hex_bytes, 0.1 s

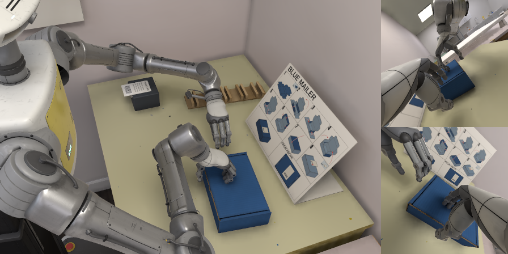R 78 982 754, -8 100 -2, 98 9 20, 68, tips 12 9 134, 25 94 136, 6 92 135, -11 93 131. L 100 984 911, 10 87 -47, -19 49 85, 53, tips 13 -14 134, 25 -86 135, 6 -79 135, -11 -88 131. Base. Camera 1074, 0 71 71, 100 -1 0

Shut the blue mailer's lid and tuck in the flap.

80881B8158008008006B680280C8007FF7F37FF8008008008008008007F88157947F47A575D9258028197FE7FD8178088008008008007E1800800800800
